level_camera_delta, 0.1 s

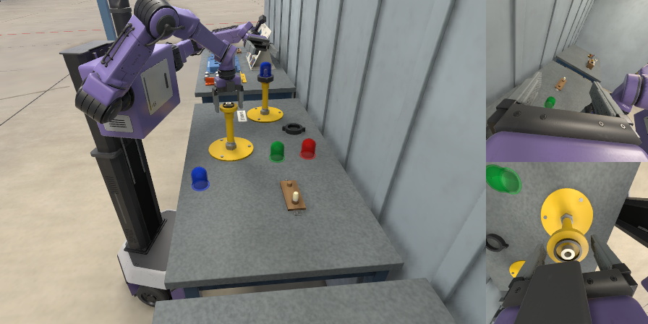R -70 456 1082, 0 100 0, -94 0 -35, 90. L 80 270 1188, 32 20 -93, -91 -22 -36, 94. Base. Camera 1418, -2 56 83, 100 3 0

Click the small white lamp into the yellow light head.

R499487500500473500500 L500500500
